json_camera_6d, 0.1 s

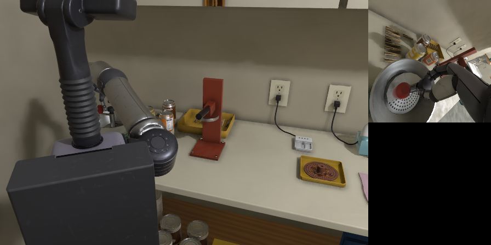R -304 -61 1241, 2 90 44, 93 -17 32, 25, tips 13 20 105, 20 58 105, 5 58 105, -9 36 47. Base. Camera 671, -2 -90 -44
{"arm": {"position": [-0.304, -0.061, 1.241], "rotation": [-0.360, -0.405, 0.841, 0.933, -0.172, 0.316], "gripper": 0.025, "thumb": [0.013, 0.020, 0.105], "index": [0.020, 0.058, 0.105], "middle": [0.005, 0.058, 0.105], "ring": [-0.009, 0.036, 0.047]}, "base": [0.000, 0.000, 0.000]}

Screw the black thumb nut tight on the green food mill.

{"arm": {"position": [-0.305, -0.062, 1.239], "rotation": [-0.437, -0.388, 0.812, 0.899, -0.205, 0.386], "gripper": 0.027, "thumb": [0.013, 0.019, 0.105], "index": [0.020, 0.059, 0.105], "middle": [0.005, 0.059, 0.105], "ring": [-0.009, 0.036, 0.047]}, "base": [0.000, 0.000, 0.000]}
